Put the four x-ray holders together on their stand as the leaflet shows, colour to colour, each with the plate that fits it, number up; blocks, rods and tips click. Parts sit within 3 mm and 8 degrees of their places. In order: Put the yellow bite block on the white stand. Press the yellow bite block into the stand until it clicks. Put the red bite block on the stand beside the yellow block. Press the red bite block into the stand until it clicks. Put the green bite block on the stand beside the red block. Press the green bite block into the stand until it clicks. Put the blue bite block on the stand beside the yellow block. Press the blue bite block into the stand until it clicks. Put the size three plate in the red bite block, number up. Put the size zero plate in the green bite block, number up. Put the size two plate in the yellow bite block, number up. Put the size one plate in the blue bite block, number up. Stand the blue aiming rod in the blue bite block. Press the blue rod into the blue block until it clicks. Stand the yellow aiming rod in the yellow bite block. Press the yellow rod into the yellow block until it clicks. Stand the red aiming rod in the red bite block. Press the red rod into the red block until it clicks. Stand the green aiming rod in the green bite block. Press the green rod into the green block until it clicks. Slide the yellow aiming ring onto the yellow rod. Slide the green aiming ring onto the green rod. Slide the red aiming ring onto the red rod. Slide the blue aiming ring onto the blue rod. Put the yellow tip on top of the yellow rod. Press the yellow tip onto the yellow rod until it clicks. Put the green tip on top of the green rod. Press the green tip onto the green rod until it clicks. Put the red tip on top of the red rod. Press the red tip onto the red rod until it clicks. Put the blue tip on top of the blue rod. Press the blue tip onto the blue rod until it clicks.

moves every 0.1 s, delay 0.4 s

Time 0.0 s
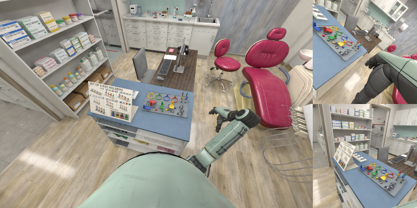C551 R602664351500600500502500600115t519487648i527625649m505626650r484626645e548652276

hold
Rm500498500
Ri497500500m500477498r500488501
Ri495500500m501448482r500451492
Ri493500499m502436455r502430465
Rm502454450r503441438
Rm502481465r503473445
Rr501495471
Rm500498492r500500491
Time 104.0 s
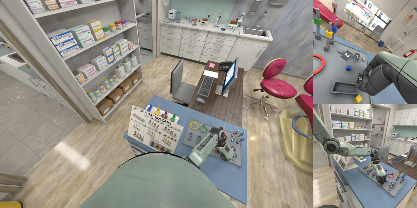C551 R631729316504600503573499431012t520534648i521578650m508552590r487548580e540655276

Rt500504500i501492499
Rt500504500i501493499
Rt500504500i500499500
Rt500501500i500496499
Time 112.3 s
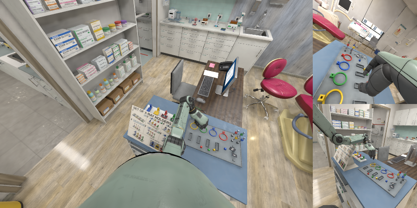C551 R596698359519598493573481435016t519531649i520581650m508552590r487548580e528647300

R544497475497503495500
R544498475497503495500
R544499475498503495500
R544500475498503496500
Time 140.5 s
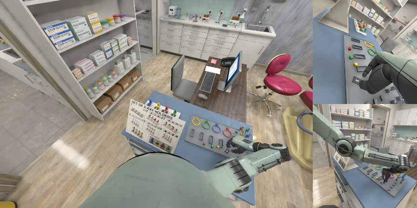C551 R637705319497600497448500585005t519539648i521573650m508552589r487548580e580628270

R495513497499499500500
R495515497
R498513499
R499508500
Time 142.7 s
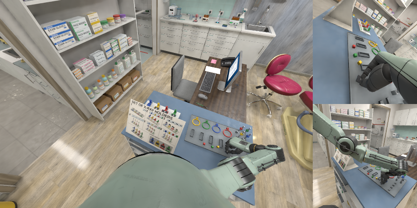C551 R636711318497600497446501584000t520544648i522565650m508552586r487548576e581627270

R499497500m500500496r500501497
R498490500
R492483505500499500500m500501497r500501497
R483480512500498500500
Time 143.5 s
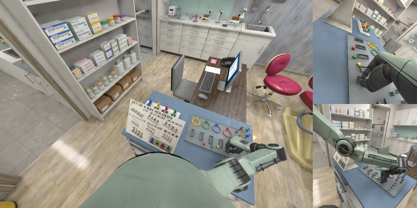C551 R633706319497600497446501584000t519544648i522564650m508552577r487550569e575634270

R454479533500496501500
R451480534500496501500
R450481535500496501500
R450482535500496501500
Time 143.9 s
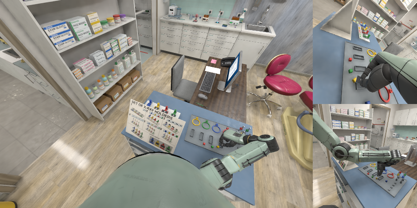C551 R619697329497600497442501582000t518544648i522564650m508554576r487552568e563644273

R450483534501496501500
R450484535501496501500
R450485535500496501500
R450486535500496501500
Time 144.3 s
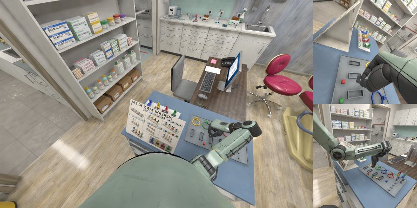C551 R598688344498600496438502578000t518544648i522564650m508554576r487552568e552649278

R450487535501496501500
R450488535501495501500
R450489535501495501500
R450491535501496500500
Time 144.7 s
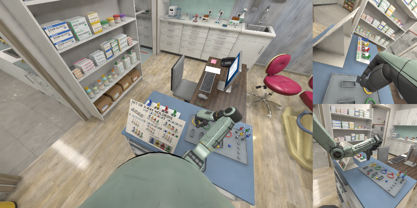C551 R576681359498600496433502574000t518544648i522564650m508554576r487552568e543651285

R450491536501496500500
R449492536501496501500
R450495535501496501500
R450497535501496500500
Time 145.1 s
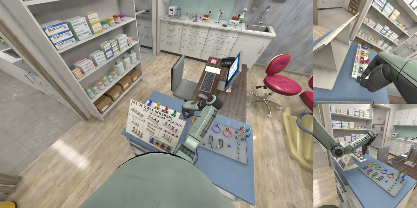C551 R553676374498600496428501569000t518544648i522564650m508554576r487552568e535650293

R449498536501496500500
R449501536501496501500
R450504535501496501500
R451509535501496500500
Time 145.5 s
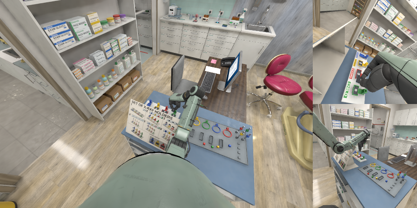C551 R531674389498600497424501564000t518544648i522564650m508554576r487552568e527646302

R451513535502496500500
R455519532502497500500
R462525527502497500500
R469529522
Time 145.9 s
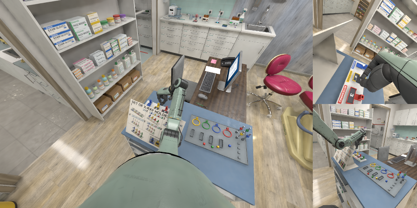C551 R508675404498600496420501559000t518544648i522564650m508554576r487552568e518639313

R479531515501498501500
R487532510
R492531508502500500500
R496527504
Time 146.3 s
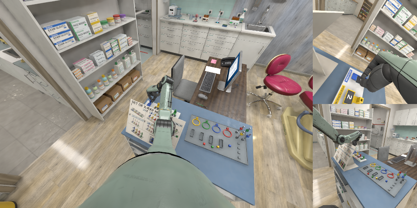C551 R489684417499600496416501555000t518544648i522564650m508554576r487552568e510631322

R499521501
R501512500501500500500
hold
hold
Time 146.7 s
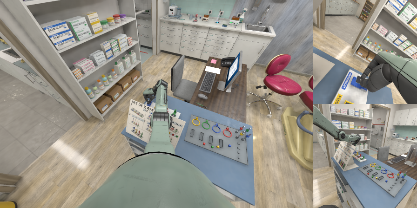C551 R483698421499600496416501554000t518544648i522564650m508554576r487552568e508625327

hold
R500501500500503501500
R500502500499505502500
R500503499499504501500
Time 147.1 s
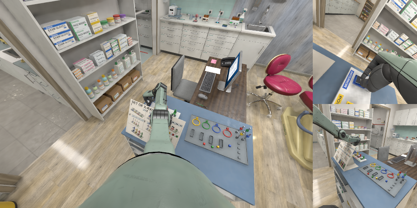C551 R483702421499600497416500554000t518544648i522564650m508554576r487552568e508624328

R500503500
R500504500
R500504500
hold
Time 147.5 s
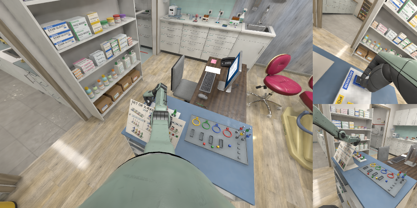C551 R483702421497600496418500557000t518544648i522564650m508554576r487552568e509625327

R500501500
hold
hold
hold
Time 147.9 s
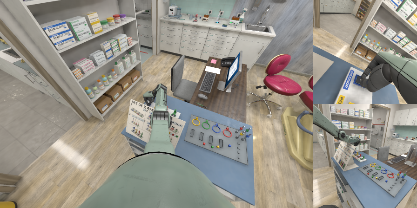C551 R483704421497600497419500558000t518544648i522564650m508554576r487552568e508625327

R499501500
hold
hold
R499501499
R498501499500499500500
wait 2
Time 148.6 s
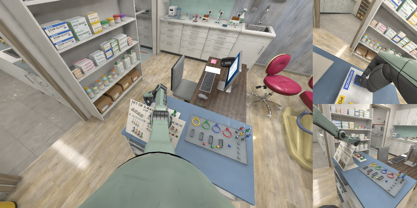C551 R482704422497600497419500558000t518544648i522564650m508554576r487552568e508625327

Ri502489496
Rt502508497i501494497m500500502r500498502
Rt502501499i500503499m500500505r500497507
Rt501496500i499508500m500497510r500499508
Ri499509501m500499510r500500508
Rt501496501i499508502r500499506
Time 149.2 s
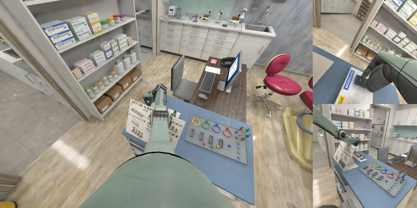C551 R482704421497600497418500557000t518544648i522564650m508554576r487552568e508625327

R500499500i499503501m500500503
R500495500m499500502
R501492500
R501491500
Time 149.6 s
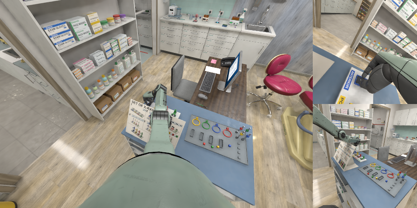C551 R482704421497600496418500557002t519541648i521572650m508552587r487550577e508625327

R500491500
hold
Rt499500500
hold
